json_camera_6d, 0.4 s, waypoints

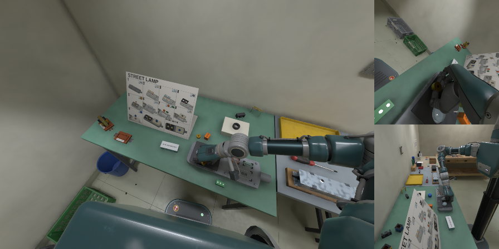R 80 187 612, -1 55 84, -99 -9 4, 10, tips 17 29 107, 18 63 108, 6 45 63, -10 43 56, -22 42 51. Base. Camera 1511, 0 -57 -82
{"arm": {"position": [0.080, 0.187, 0.612], "rotation": [-0.100, 0.832, -0.546, -0.995, -0.090, 0.044], "gripper": 0.010, "thumb": [0.017, 0.029, 0.107], "index": [0.018, 0.063, 0.108], "middle": [0.006, 0.045, 0.063], "ring": [-0.010, 0.043, 0.056], "little": [-0.022, 0.042, 0.051]}, "base": [0.000, 0.000, 0.000]}

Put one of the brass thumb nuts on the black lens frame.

{"arm": {"position": [0.081, 0.190, 0.618], "rotation": [-0.103, 0.824, -0.558, -0.995, -0.091, 0.049], "gripper": 0.000, "thumb": [0.017, 0.037, 0.103], "index": [0.020, 0.052, 0.103], "middle": [0.006, 0.045, 0.062], "ring": [-0.010, 0.042, 0.056], "little": [-0.021, 0.041, 0.051]}, "base": [0.000, 0.000, -0.001]}
